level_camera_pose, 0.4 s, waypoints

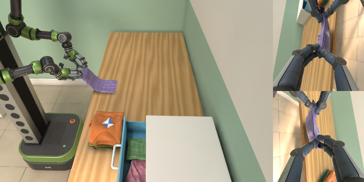R -381 847 1087, 77 45 45, 52 -85 -4, 0, tips 0 -7 146, 12 5 148, -12 3 147. L -375 848 1190, 73 45 -51, -53 85 0, 0, tips 0 6 146, 12 -5 147, -12 -4 147. Base. Camera 1765, -1 67 74, 100 1 0
R405712522577545545552415496000t500500500i500500500m500500500 L406712547573545449447585500000t500500500i500500500m500500500 B500500500

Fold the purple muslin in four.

R397710522578543545551414496000t500526485i500478489m500480489 L398711548t500475485i500520489m500519490
